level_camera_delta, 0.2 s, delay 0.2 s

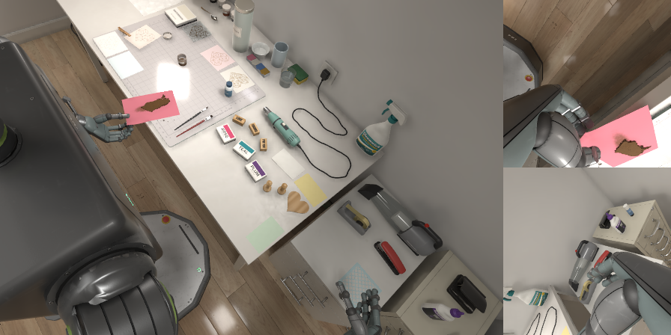R 393 792 15, 4 20 98, 89 43 -13, 114, tips 18 -13 147, 25 124 148, 5 125 149, -15 125 145, -33 123 122. L -398 988 658, 91 4 41, 0 -100 8, 30, tips 18 -31 148, 25 -80 149, 4 -78 149, -15 -77 145, -33 -80 131. Camera 1752, 11 90 43, 99 -12 0

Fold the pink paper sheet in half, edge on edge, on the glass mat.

R500500500 L493503519509507499503t500500499i500499500m500497500r500496500l500496500
